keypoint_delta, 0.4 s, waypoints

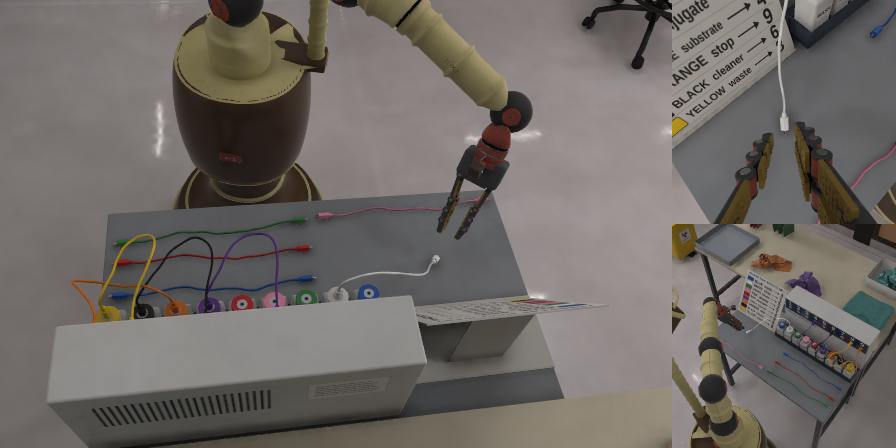R 346 1087 758, -26 88 -41, -85 0 53, 27. Base. Camera 1904, 7 82 57, 100 -8 0

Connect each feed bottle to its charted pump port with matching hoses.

R500513496503501499503502500 B500500500
